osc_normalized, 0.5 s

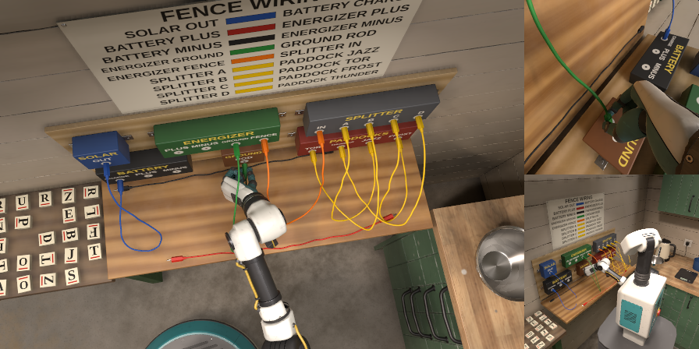R 587 -394 101, 75 -43 -50, 33 90 -28, 1, tips 15 35 124, 17 57 126, 7 45 63, -10 43 56, -22 42 51. Base. Camera 244 -340 1293, 26 -8 -96, -29 -96 0

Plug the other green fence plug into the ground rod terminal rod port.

[0.074, -0.015, 0.013, 0.000, 0.000, 0.000, 1.00, 0.010, 0.100, -0.074, 0.027, -0.099, -0.075, 0.000, 0.000, 0.000, 0.000, 0.000, 0.000, 0.000, 0.000, 0.000, -0.002, 0.000, -0.001]
